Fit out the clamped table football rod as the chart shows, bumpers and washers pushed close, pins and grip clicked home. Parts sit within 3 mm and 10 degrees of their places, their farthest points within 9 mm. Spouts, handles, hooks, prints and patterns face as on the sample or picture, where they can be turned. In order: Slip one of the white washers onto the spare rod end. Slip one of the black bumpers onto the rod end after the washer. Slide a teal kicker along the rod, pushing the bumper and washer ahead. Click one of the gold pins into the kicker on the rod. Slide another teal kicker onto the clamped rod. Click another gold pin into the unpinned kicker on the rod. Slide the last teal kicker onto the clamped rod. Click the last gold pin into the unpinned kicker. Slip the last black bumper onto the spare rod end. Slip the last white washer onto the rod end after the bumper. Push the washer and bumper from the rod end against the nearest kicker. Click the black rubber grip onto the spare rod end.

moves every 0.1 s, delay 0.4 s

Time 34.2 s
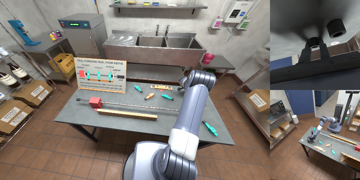C548 R645668378570571490513501599024e576571325 E508548

R486475482507499518500
R483476476508499523500
R480476472509499527500
R477480471510498528500
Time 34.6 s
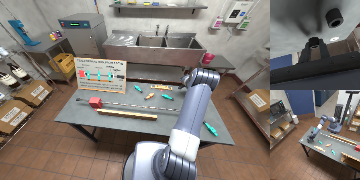C548 R644661376565576492513499599024e576562318 E508548

R476483470510497528500
R475488467510496529500
R474494467510495529500
R474500466510494528500
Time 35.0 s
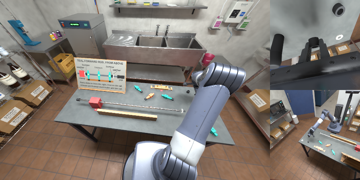C548 R636651366536593504514491599024e576547302 E508548

R473505465510493529500
R474510466510493529500
R475514468510492528500
R475516469509492526500
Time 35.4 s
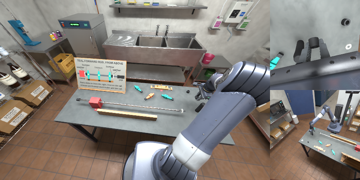C548 R625646353495598520514481597024e580541289 E508548

R476515473508493523500
R478512480507494518500
R480508486505495512500
R485504493502497506500
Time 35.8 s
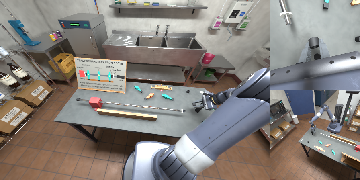C548 R614651339454583532513471595024e590545285 E508548

R490502498
R494501500
hold
hold
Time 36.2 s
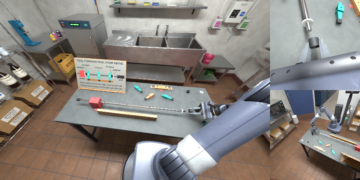C548 R605656331434567534513465593024e597550285 E508548

hold
hold
hold
hold
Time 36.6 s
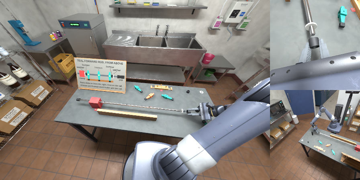C548 R603656331434567534513466593024e597550285 E508548

R499500500
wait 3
R499499500
R497499501
R495500501
R493500501
R492500500
R491500500
R490499501
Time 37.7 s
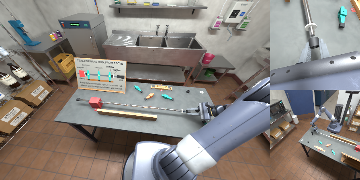C548 R602656332434567534513466593024e596549285 E508548

R487499501
R485500502
R484500502
R487499501
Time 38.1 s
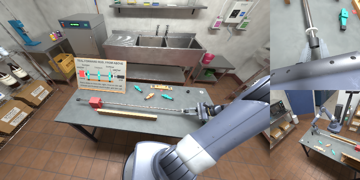C548 R598656332434567534513466593024e594548286 E508548

R491499500
R496499500
R499500500
hold
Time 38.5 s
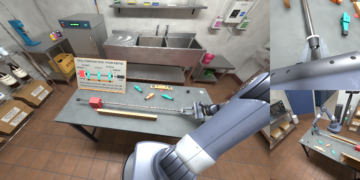C548 R592656333434567534513466593024e591546286 E508548

hold
R500499500500500500516
hold
hold
hold
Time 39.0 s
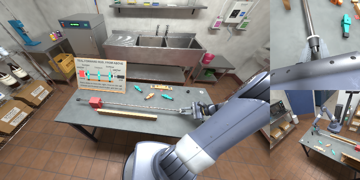C548 R591656333434567534513466593024e591546286 E508548

R499499499
R499496498
R500491496500501500500
R504487492499504498500
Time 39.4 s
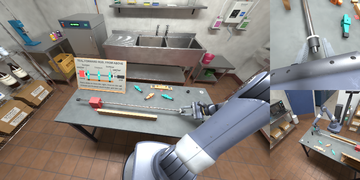C548 R591656333434567534513466593040e591546286 E508548

R510486487497507496505
R521490482495513493500
R531496479492520491500
R539501476489524489500
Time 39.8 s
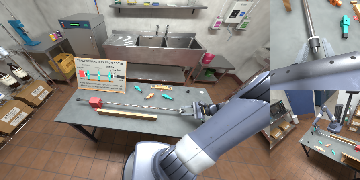C548 R592653332435568535515466593040e588544284 E508548

R542505474487526488500
R544506472486527488500
R544505471485526489500
R543505471484525491500
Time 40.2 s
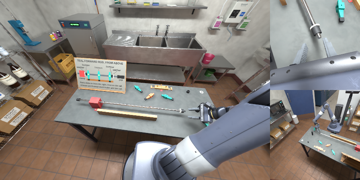C548 R604651323455579541536474590045e583538274 E508548

R542505471483525492500
R541506470482526493500
R537507473482524495500
R530510477483522496500
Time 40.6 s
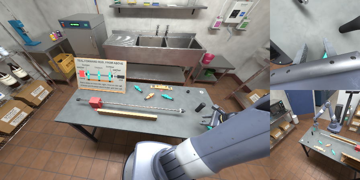C548 R623653310483592534565485575045e580535269 E508548

R520513484485519498500
R510512491488514499500
R503509496492509499500
hold
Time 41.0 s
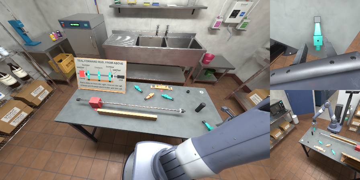C548 R639656298498599512587495549045e584537270 E508548

R499501500499501500500
hold
R500500500
R500500499
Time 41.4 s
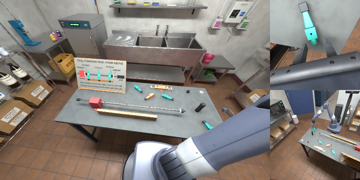C548 R641660296500600500593499536045e587539272 E508548

R499503498500501500500
R498507496500502500500
R498512495500502500500
R499516496500502500500
R500517498
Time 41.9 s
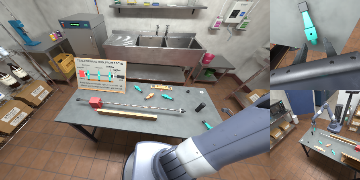C548 R641660296500600500593500536045e587539273 E508548

R500514499
R499509499
R499504500
R500501500
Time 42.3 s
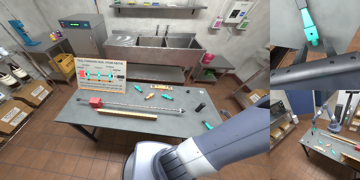C548 R641666294500600500594500533045e591542274 E508548

R500500500
R500500500500500500460
R499500500500500500460
R499499500500500500460
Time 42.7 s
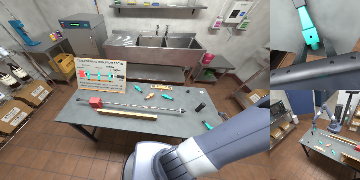C548 R641670294500600500594500533045e593543274 E508548

R499499500500500500467
hold
hold
hold
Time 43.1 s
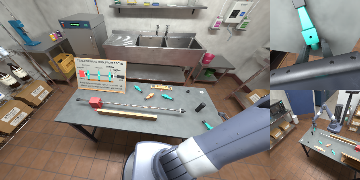C548 R641670294500600500594500533024e593543274 E508548

hold
R500496499
R500491500
R499486501500498500500
R497483503500494500500
R494484507500488500500
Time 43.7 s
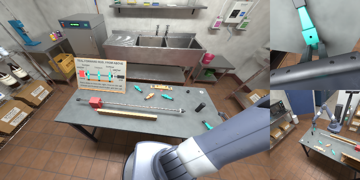C548 R641670294500600500594500533018e592543274 E508548

R492488511501482500500
R490493513501476501500
R488496515500472501500
R488497516500471500500
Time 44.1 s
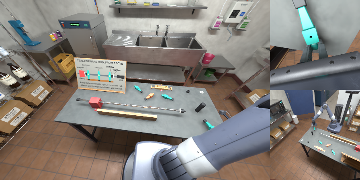C548 R640663295500600500592500539018e588540273 E508548

R488497516501471500500
R488497516501471501500
R487498517500471501500
R488498516500471500500
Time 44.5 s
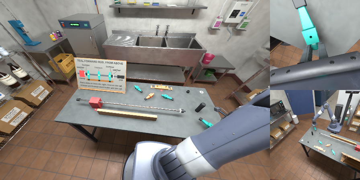C548 R636661301499600500571500570018e584538275 E508548

R488497516501471500500
R487497515501472501500
R487497515500471501500
R488497516500471500500
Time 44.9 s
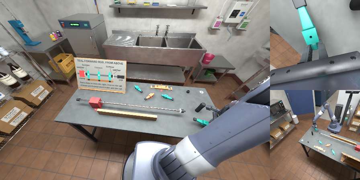C548 R630660309498600500535500594018e582538278 E508548

R488497516500471500500
R488498516500472501500
R488498516500471501500
R488498516500471501500
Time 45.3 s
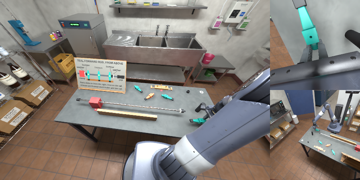C548 R625659315498600500491500600018e579538281 E508548

R487497516500471500500
R488497515500471500500
R488497515500471500500
R487497515500471501500
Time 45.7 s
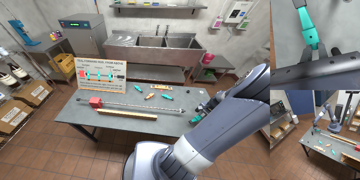C548 R620658323497600499450500587018e577538284 E508548

R487497515500472501500
R487498515500472500500
R487498514499475500500
R486499511499481500500
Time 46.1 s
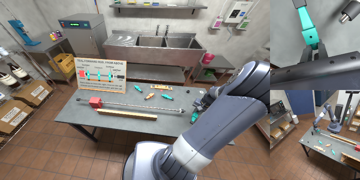C548 R615657330498600497418500557018e574538287 E508548

R485500507500488500500
R487501504500494500500
R491501501500498500500
R495500500
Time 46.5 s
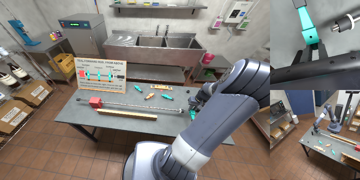C548 R609656336499600496402500522018e572538290 E508548

hold
hold
hold
R500500500
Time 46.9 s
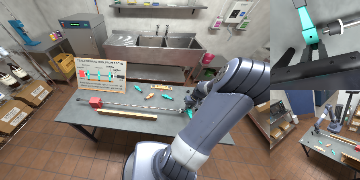C548 R605657338499600495401500513018e570538290 E508548

R498500501
R496499501
R494499501501500500500
R491500501
R487500501
R483499501
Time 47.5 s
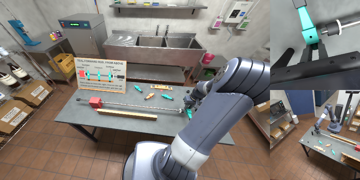C548 R604657338499600496401500513018e569538291 E508548

R479499502
R474500503
R470500503
R465499504
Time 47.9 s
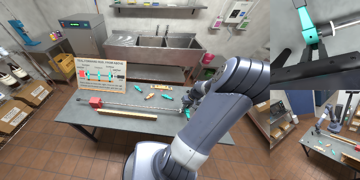C548 R599657339499600497401500513018e567537290 E508548

R459500504
R449500506
R446500506
R443500507
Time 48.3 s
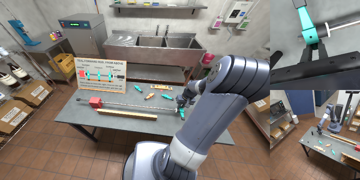C548 R589656340500600496401501513018e561536290 E508548

R442500507
R442500507
R442500507
R443500507
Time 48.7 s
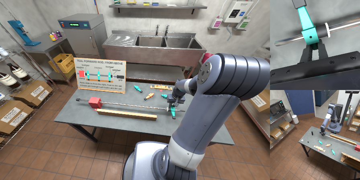C548 R570656343501600496401502512018e552534290 E508548

R442500507
R443500507
R443500507
R442500507
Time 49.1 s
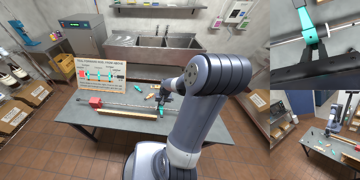C548 R548656346501600496401502512018e544535291 E508548

R442500507
R442500507
R442500507
R442500507
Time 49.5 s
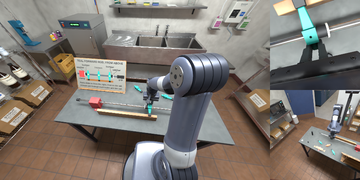C548 R527656349501600496401502512018e535536294 E508548

R442500507
R441500507
R442500507
R442500507
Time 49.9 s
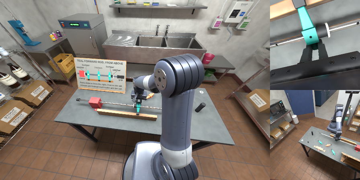C548 R506657352502600496401502512018e526539297 E508548

R442500507
R443500507
R446500507
R454499506
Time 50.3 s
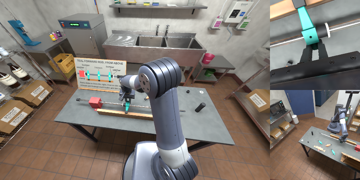C548 R485657354502600496401502512018e515545300 E508548

R462499505
R473499503
R482499502
hold
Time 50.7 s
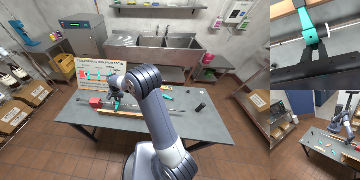C548 R465657357502600495401502512018e505552303 E508548

hold
hold
R491499501
R488499501
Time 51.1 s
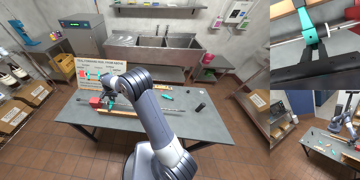C548 R457657358501600496401502512018e502554304 E508548

R484499502
R481500502
R479500503
R478499503
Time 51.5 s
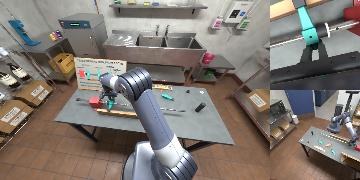C548 R456657358501600496401502512018e502555304 E508548

R477499503
R472499504
R497501500500500500500 B500500500
hold
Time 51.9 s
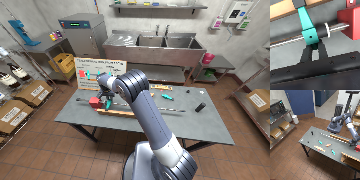C548 R452657359502600495401502512018e499558305 E508548

hold
hold
hold
hold
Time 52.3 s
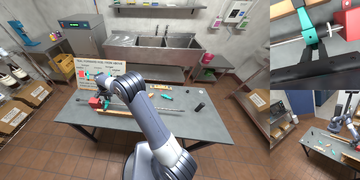C548 R451657359503600495401503511018e499558305 E508548

hold
hold
hold
R501500500501501500500
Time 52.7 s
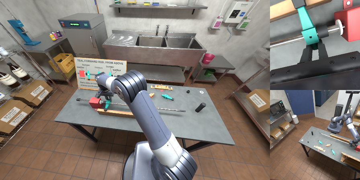C548 R451657359502600494401503512018e499558305 E508548

R499500500503501500500
R496499501504502501500
R494499500503502501500
R492500501502502501500
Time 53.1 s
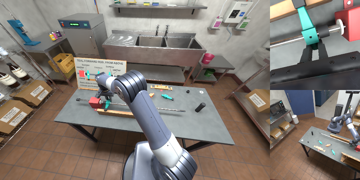C548 R451657359502600495401503512018e499558305 E508548

R489500501
R486500502
R484500502
R485500502
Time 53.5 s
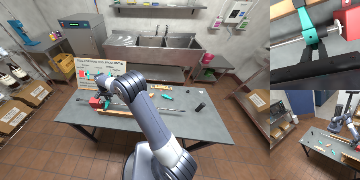C548 R449657359502600498401503514018e498558304 E508548

R486500502
R488500501
R487500501
R488500501
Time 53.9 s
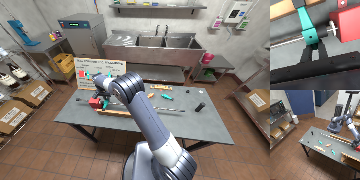C548 R446657360503600498401503513018e496560305 E508548

R490500501
R492500501502502502500
R493500501
hold
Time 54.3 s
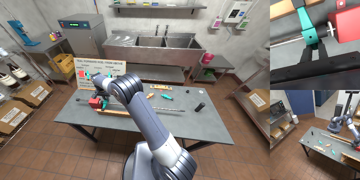C548 R445657360503600498401503513018e495561305 E508548

hold
R495500500
R497500500501502501500
R500499499
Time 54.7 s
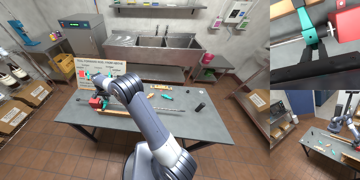C548 R445657360503600498401503513018e495560305 E508548

R503499499
R502499499500502500500
R500499500
R496498500
R494498501
